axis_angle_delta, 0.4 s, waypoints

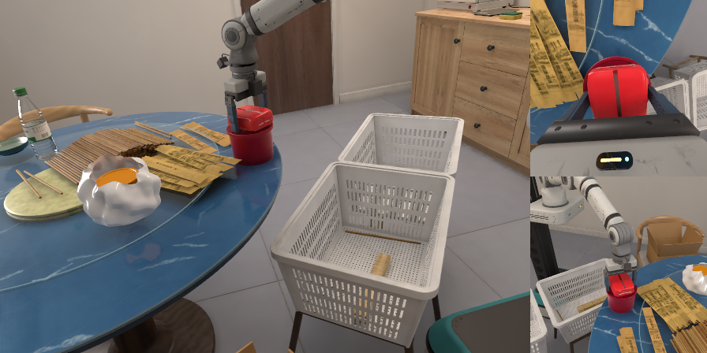R 637 -491 860, 2 -4 -100, -82 -57 1, 102. Camera 770 447 1201, -14 -87 -48, -97 22 -11

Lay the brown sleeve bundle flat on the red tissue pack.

position: -0.2 0.2 4.0; rotation: 0.04 0.14 -0.99 0.5
